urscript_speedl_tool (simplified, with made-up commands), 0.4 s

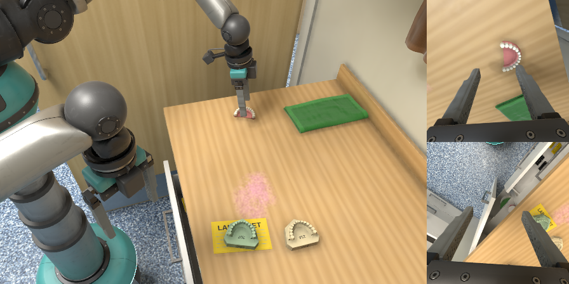R -136 496 294, 0 100 0, 66 0 75, 80. L 89 633 722, 16 99 -3, 19 -1 98, 58. Camera 700, 0 74 67, 100 0 0

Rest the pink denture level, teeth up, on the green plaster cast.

right: speedl(in_tool([0.000, 0.000, 0.000, 0.00, 0.00, 0.00]), a=5)
right: rq_move(0)
left: speedl(in_tool([0.014, 0.063, 0.026, 0.00, -0.01, 0.02]), a=5)
left: rq_move(70)
